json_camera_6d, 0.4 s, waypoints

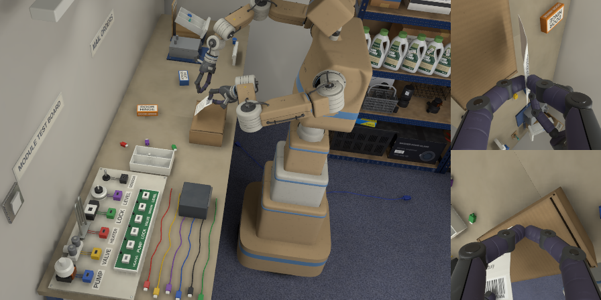R -116 -280 2082, -32 84 43, 61 -17 78, 0, tips 0 -8 145, 0 5 146. L -61 -227 1996, -67 11 73, -64 -59 -49, 0, tips 0 7 145, 0 -5 146. Base. Camera 1428, 8 -71 -70
{"right": {"position": [-0.116, -0.280, 2.082], "rotation": [-0.727, -0.512, 0.457, 0.608, -0.169, 0.776], "gripper": 0.000, "thumb": [0.000, -0.008, 0.145], "index": [0.000, 0.005, 0.146]}, "left": {"position": [-0.061, -0.227, 1.996], "rotation": [-0.377, 0.799, -0.469, -0.638, -0.591, -0.494], "gripper": 0.000, "thumb": [0.000, 0.007, 0.145], "index": [0.000, -0.005, 0.146]}, "base": [0.000, 0.000, 0.000]}

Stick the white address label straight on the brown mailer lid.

{"right": {"position": [-0.116, -0.280, 2.081], "rotation": [-0.727, -0.513, 0.457, 0.608, -0.170, 0.776], "gripper": 0.000, "thumb": [0.000, -0.006, 0.145], "index": [0.000, 0.002, 0.145]}, "left": {"position": [-0.061, -0.229, 1.999], "rotation": [-0.376, 0.798, -0.470, -0.640, -0.591, -0.491], "gripper": 0.000, "thumb": [0.000, -0.002, 0.141], "index": [0.000, 0.010, 0.138]}, "base": [0.000, 0.000, 0.000]}
